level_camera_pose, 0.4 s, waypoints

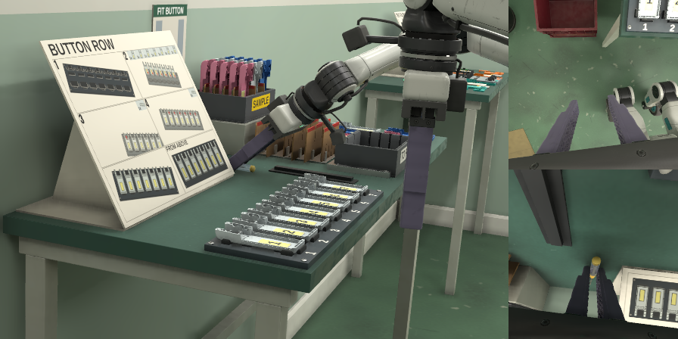R -9 358 1629, -66 69 31, -42 0 -91, 12. L 201 257 953, 0 100 0, 18 0 98, 51. Base. Camera 379, 1 22 97, 100 -6 0
R498590657434569531458500409012 L550564488500600500518500598051 B500500500

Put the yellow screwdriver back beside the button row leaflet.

R498590657434569530458500409027 L550564488500600500519500598051
